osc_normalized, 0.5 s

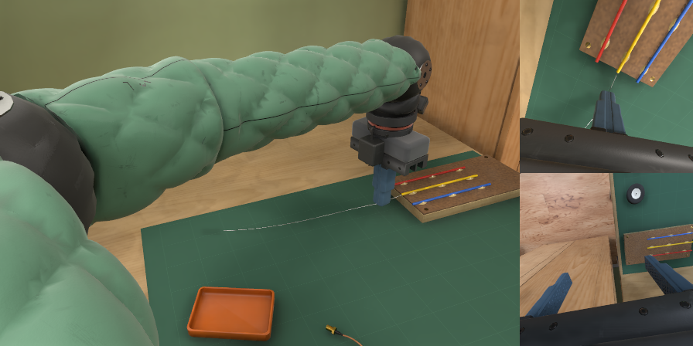R 753 -425 1017, 0 0 -100, 0 100 0, 110. L 823 -107 813, 0 0 -100, -99 -16 0, 0. Camera 380 264 1202, 80 -30 -52, -38 -92 -6

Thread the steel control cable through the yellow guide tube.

[0.000, 0.000, 0.000, 0.000, 0.000, 0.000, -1.00, -0.001, -0.018, 0.002, 0.000, 0.000, 0.000, 1.00]
